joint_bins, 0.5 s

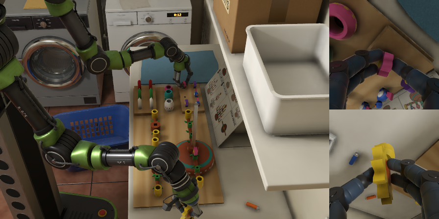R joints 7 19 89 -12 -68 -148, 653 -297 172, 9 13 -99, -82 58 0, 11, tips 0 -15 146, 12 12 147, -12 14 146. L joints 35 12 79 -1 -50 -164, 530 514 52, 12 -11 -99, 68 74 0, 12, tips 0 16 144, 12 -10 146, -12 -15 146. Torso joints 785. Base. Camera 707 -1022 1233, -13 74 -66, 99 17 0

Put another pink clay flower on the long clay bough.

128 128 128 128 128 128 0 128 128 128 128 128 128 128 128 128 121 122 158 127 104 129 0 128 128 128 128 128 128 128 128 128 128 128 128 128
